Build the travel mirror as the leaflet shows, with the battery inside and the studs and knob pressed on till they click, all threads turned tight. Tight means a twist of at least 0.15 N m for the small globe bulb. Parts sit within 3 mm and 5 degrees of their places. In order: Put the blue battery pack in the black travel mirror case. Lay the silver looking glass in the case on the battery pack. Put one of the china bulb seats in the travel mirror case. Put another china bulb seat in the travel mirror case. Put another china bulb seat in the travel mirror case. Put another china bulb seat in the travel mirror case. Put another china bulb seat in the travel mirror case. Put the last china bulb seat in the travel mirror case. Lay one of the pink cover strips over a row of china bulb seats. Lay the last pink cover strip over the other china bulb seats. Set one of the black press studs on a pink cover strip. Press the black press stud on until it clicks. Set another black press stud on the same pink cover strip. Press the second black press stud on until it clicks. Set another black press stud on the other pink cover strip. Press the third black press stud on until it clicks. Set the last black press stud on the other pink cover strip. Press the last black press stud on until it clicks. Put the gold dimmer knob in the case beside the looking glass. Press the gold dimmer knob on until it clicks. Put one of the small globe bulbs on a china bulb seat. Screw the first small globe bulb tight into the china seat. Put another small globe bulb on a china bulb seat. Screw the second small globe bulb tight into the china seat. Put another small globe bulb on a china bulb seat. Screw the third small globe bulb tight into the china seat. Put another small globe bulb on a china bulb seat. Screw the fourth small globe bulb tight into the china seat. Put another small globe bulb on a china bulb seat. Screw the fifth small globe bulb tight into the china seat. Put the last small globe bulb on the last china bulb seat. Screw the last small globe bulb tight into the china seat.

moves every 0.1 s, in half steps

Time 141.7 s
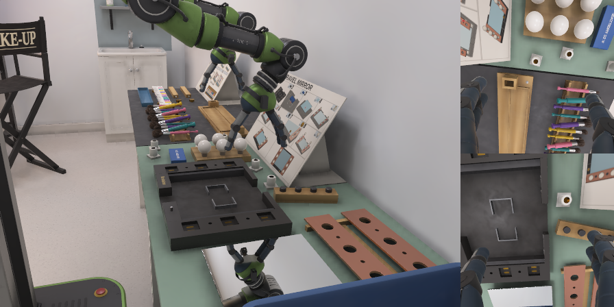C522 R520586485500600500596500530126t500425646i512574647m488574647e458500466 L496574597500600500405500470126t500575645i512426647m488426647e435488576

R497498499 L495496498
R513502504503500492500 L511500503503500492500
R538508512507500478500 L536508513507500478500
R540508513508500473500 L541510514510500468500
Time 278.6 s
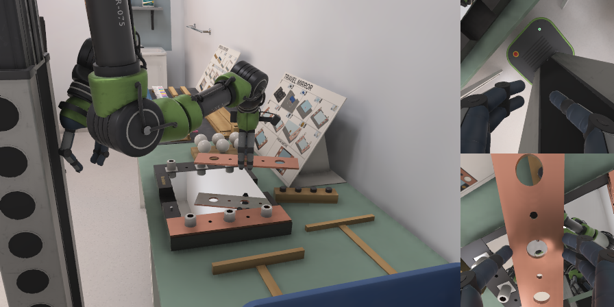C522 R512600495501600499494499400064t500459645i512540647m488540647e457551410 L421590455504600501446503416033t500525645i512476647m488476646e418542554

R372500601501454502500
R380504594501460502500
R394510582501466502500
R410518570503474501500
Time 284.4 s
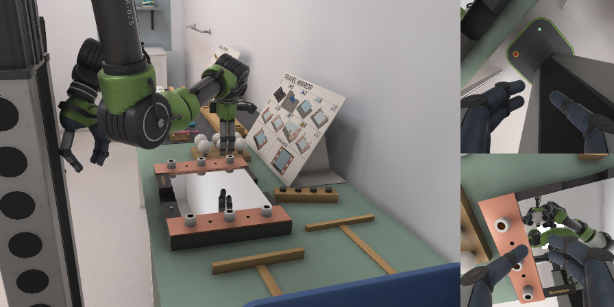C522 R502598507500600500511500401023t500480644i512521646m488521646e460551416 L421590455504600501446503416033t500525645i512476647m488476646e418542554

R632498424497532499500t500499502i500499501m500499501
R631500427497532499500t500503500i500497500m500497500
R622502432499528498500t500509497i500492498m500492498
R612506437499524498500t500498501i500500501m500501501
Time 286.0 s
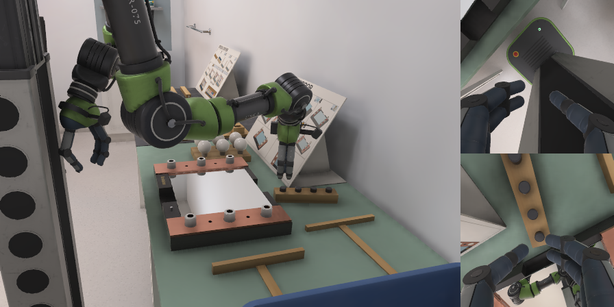C522 R540607486500600499482499402022t500480646i512519646m488520647e468550418 L421590455504600501446503416033t500525645i512476647m488476646e418542554

R495546496
R496548497
R496544497500500500500
R497534499
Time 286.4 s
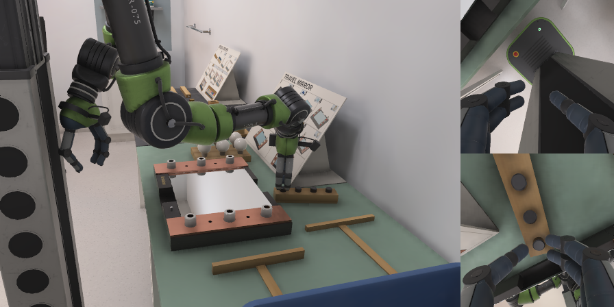C522 R540615486500600498482498402022t500480646i512519646m488520647e468550418 L421590455504600501446503416033t500525645i512476647m488476646e418542554

R497520499
R497508499500500500500
hold
R499500498
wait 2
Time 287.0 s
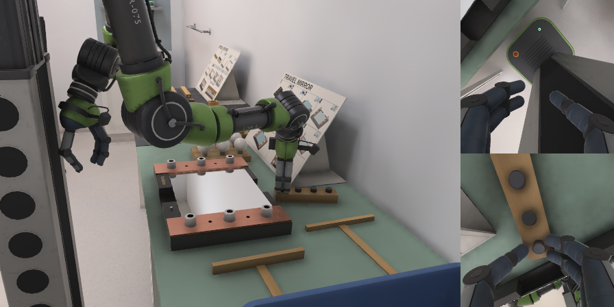C522 R540617486500600498482498402022t500480646i512519646m488519647e469550418 L421590455504600501446503416033t500525645i512476647m488476646e418542554

Rt500506500i500495500m500495500
hold
Rt500506500i500495500m500495500
Rt500500499i500495500m500495500
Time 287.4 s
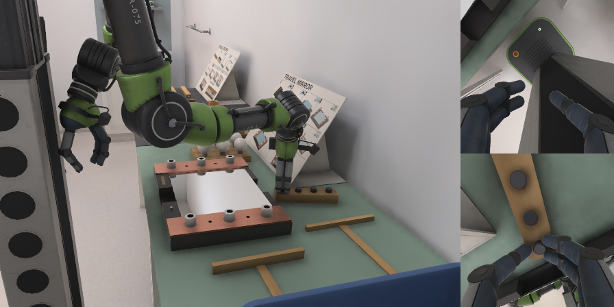C522 R540617486500600498482498402014t500484646i512515647m488515647e469550418 L421590455504600501446503416033t500525645i512476647m488476646e418542554

Ri500495500m500495500
Ri500499500m500495500
Ri500501500m500494500
Rt500503499i500498499m500499499
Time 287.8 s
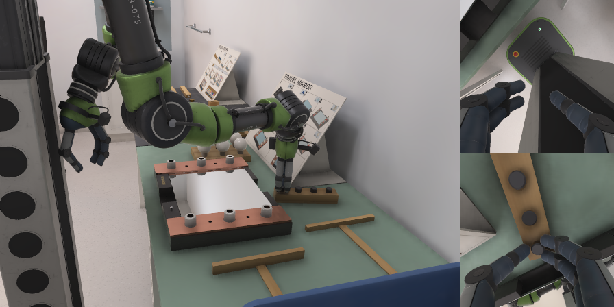C522 R540617486500600498482498402013t500482645i512513647m488512647e469550418 L421590455504600501446503416033t500525645i512476647m488476646e418542554

Rt500508497i500494498m500497498
Rt500506498i500495498
R497496499
R497488499t500504499i500496499m500497499
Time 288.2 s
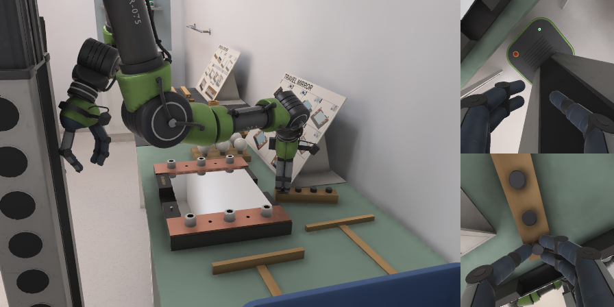C522 R540617486500600498482498402009t500485644i512511646m488511646e468550418 L421590455504600501446503416033t500525645i512476647m488476646e418542554

R499476498t500505499i500495499m500496499
R499466498t500506498i500495498
R496454493t500507498i500494498m500495498
R489442483t500508497i500493497m500494497
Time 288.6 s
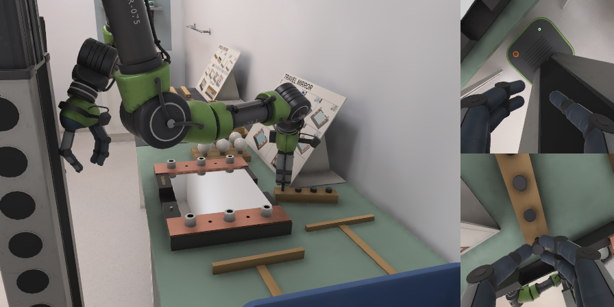C522 R539611485500600499482499402008t500485644i512511646m488510646e468550417 L421590455504600501446503416033t500525645i512476647m488476646e418542554

R474434459500498500500
R455434431500494500500
R437448402500492500500
R424468380500490500500
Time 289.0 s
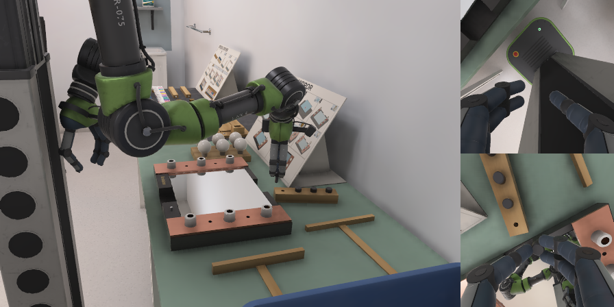C522 R532600474500600499486499401008t500485644i512511646m488510646e460551411 L421590455503600501446503416033t500525645i512476647m488476646e418542554

R416486370498490501500t500509497i500492497m500493498
R418498374498490501500
R427508387499492503500
R439520405499494503500
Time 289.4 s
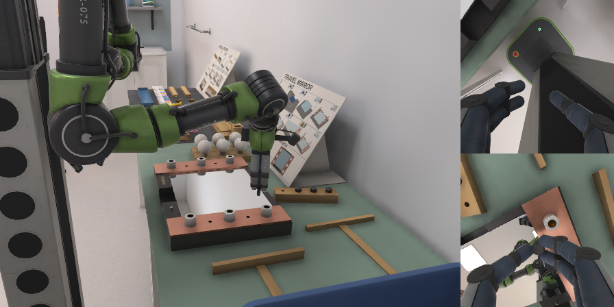C522 R519600453500600499491499400008t500486644i512511646m488510646e441551401 L421590455504600501446503416033t500525645i512476647m488476646e418542554

R454532429498496501500
R471540457
R485536476
hold
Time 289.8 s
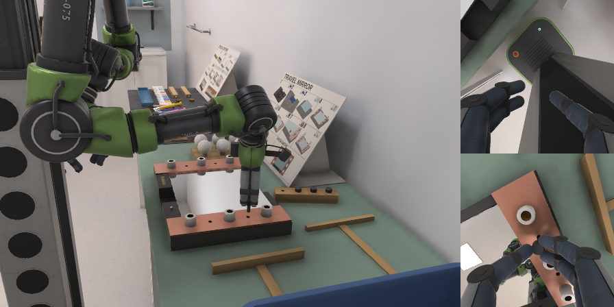C522 R514606445500600499492498400008t500486645i512511646m488510646e432549399 L421590455504600501446503416033t500525645i512476647m488476646e418542554

R498510496
hold
hold
hold
R497500499502500499500
